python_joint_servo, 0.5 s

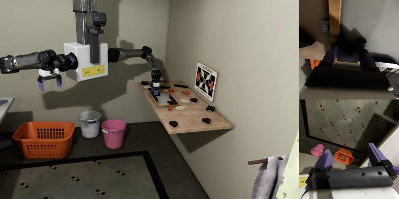R joints 154 84 -134 111 103 -106 27, 378 -492 1131, 0 0 -100, 0 -100 0, 94. L joints 75 89 -99 120 77 -69 91, 344 468 851, 0 0 -100, 85 -53 0, 64. Torso joints 301. Base. Camera 1683 -1077 1636, -62 68 -39, 72 69 6
right.servo_j([2.689, 1.462, -2.343, 1.940, 1.792, -1.854, 0.463])
right.gripper.move(0.094)
left.servo_j([1.307, 1.555, -1.727, 2.094, 1.346, -1.212, 1.596])
left.gripper.move(0.064)
torso.move(0.301)
base.move(0.000, 0.000, 0.000)

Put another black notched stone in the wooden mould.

right.servo_j([2.690, 1.463, -2.342, 1.941, 1.792, -1.855, 0.464])
left.servo_j([1.330, 1.611, -1.690, 2.133, 1.379, -1.263, 1.553])
